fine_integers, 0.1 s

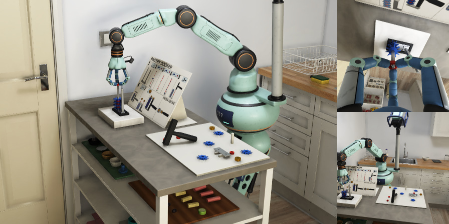R 593 -215 1034, 0 0 -100, 31 95 0, 15, tips 0 -16 131, 13 7 131, -12 8 131. Base. Camera 1498 1942 1717, -46 -82 -33, -88 48 1
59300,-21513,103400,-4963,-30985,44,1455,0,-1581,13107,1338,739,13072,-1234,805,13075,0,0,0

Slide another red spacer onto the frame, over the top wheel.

59301,-21514,101700,-4968,-30993,51,0,0,-1185,12892,706,404,12675,-673,502,12704,-1,1,0
